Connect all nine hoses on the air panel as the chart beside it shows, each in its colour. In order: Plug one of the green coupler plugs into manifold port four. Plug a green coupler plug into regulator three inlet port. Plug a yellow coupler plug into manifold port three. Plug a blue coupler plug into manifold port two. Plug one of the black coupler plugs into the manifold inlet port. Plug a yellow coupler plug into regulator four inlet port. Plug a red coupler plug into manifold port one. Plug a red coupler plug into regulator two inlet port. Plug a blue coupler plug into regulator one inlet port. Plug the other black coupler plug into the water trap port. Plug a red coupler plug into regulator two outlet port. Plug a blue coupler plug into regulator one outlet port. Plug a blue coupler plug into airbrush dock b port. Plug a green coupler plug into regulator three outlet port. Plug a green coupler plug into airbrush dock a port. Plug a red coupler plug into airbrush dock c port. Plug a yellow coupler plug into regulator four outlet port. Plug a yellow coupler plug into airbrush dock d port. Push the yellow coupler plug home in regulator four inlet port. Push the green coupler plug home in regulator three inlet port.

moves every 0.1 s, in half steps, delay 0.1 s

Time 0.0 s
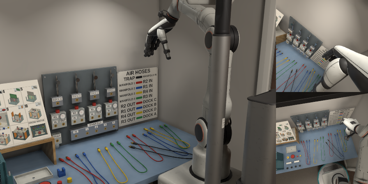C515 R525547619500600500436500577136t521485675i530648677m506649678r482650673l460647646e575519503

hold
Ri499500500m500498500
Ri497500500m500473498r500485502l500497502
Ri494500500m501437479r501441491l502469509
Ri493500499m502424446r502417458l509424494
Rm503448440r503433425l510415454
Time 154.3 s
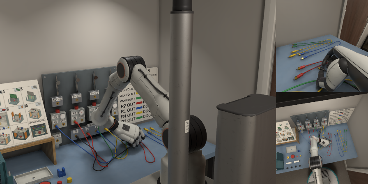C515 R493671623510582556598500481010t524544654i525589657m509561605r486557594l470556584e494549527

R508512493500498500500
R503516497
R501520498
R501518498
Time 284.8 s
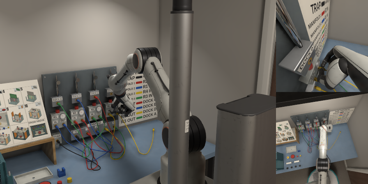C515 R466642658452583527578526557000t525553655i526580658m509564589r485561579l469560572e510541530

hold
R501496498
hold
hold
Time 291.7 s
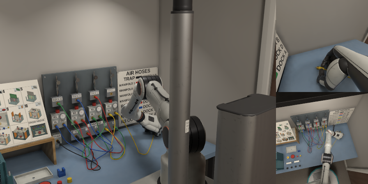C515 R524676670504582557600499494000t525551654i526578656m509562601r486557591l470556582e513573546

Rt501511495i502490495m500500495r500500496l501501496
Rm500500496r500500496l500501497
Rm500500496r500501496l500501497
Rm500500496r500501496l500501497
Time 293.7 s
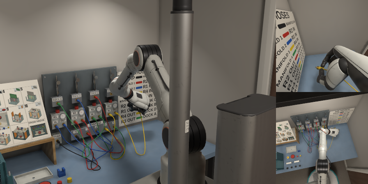C515 R496633655486583554597499525000t525552654i526578656m509564589r486561580l469560572e511534524

R424432464496454500500
R430436466497460501500
R436442471498468499500
R444452477498478499500
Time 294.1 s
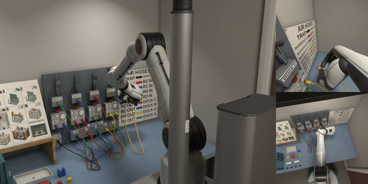C515 R480620649472584546585499552000t525552655i526578657m509564589r486561580l469560572e513524514

R450458484499486502500
R457466489t501509496i501493496
R468474494t501506497i501495497
R475484502t501507497i501494497
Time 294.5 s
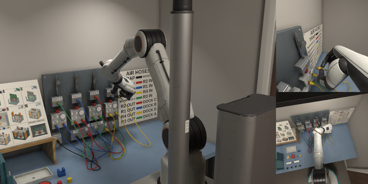C515 R470612646469584544582500557000t525552655i526578657m509564589r486561580l469560572e511523511

R485492509t501508496i501493496
R493498506t502509495i502491495
Rt501508496i501493496
Rt501506497i501495497
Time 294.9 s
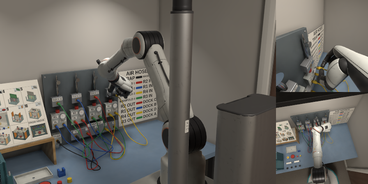C515 R467612648469584544582500557000t525552655i526578657m509564589r486561580l469560572e510524512

Ri501495498
hold
hold
R498498505
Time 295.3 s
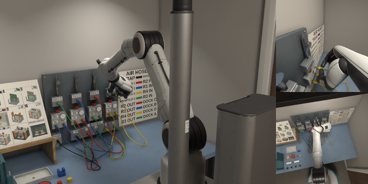C515 R467612648469584544582500558000t525552655i526579657m509564589r486561580l469560572e510524512

R492498512498502499500
R492500514
R492500512500502500500
R494498508500504500500
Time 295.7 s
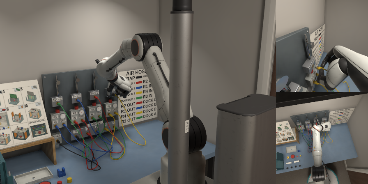C515 R465612651470585544583500556000t525552655i526579657m509564589r486561580l469560572e509527515

R495496506
R496496505
R496498505
R497500503
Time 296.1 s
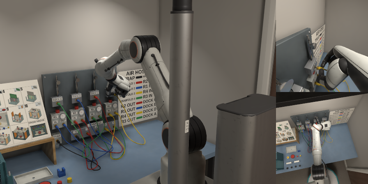C515 R464612653471585544583500555000t525552655i526579657m509564589r486561580l469560572e507528516

R497498503
R499496502502502501500i501495497
Rt502507497i501494496
Rt502508497i501492496
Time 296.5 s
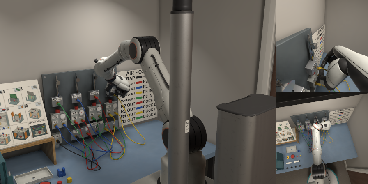C515 R464612653471585544584500555000t524552654i526578657m509564589r486561580l469560572e507529517

R500496500t502509496
Rt502512494i502489494m500500501
R498496499t504518491i504483490l500500501
R496494498t504519490i504482489
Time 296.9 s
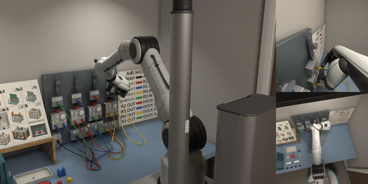C515 R464612653471585544584500555000t524552654i526578657m509564589r486561580l469560572e507529517

R496494498t504520490i504481489
R496494498l501500500
R496494500
R495494502
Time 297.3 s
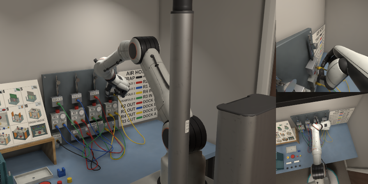C515 R464611653471585544584500554000t525552655i526579657m509564589r486561580l469560573e507529517

R494496504
R493496506
R492496507
R491494509
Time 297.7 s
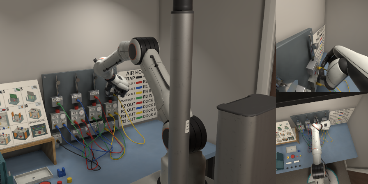C515 R463611654471585544584500554000t524553655i526579657m509564589r486561580l469560573e506530517

R489496510
R489496510
R490496508
hold
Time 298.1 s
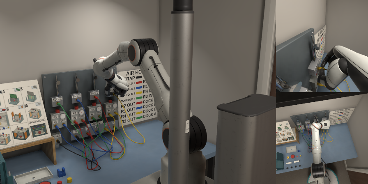C515 R462612655471585544584500554000t523553654i526579658m509564589r486561580l469560573e505531519

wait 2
R496494500
R497494497
R500496496
R501496494
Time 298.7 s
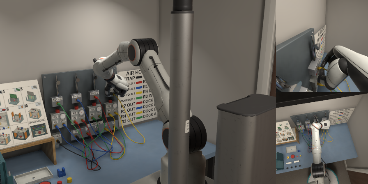C515 R462612655471585544584500554000t523553655i526579658m509564589r486561580l469560573e506531518

hold
hold
Rt504514493i503485491
Rt501505498i501495498
Rt500499500i500501500
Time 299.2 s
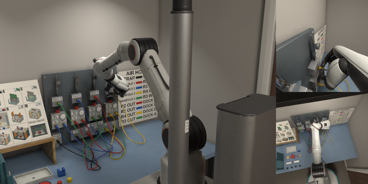C515 R462612655471585544584500554000t524553655i526579658m509564589r486561580l469560573e506531518

R502496496
Rt500498500i500502500
Rt500497500i500502500
Rt500494500i499507499m500499502r500499502l500499502
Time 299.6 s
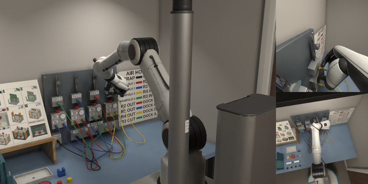C515 R462611654471585544584500555000t524552655i526581658m509564589r486561580l469560573e506530518

Rt500489501i499511499m500499508r500498506l500500504
Rt499486500i498514499m500497510r500498505l500498505
Rm500499510r500498509l501497508
Rt500495499m500500507
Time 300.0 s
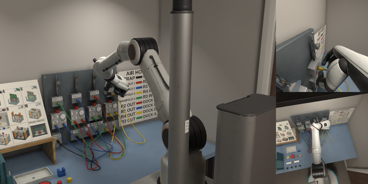C515 R462611654471585544584500555019t524538655i524595657m509562599r486559585l469558577e506530518

Rm500500505r500499506l501498504
Rr500500503l501500502
Rr500500502l501500502
R502496496
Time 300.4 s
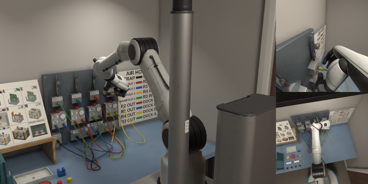C515 R462611654471585544584500555023t524535654i524597657m509561605r486557593l470556584e506530518

R508494488
R515490481
R526484472
R534480463
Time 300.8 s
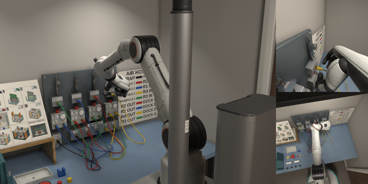C515 R465610651471585545584500555023t524535654i524597657m509561605r486557593l470556584e508526514

R546478457
R559476452
R574476448
R585474442
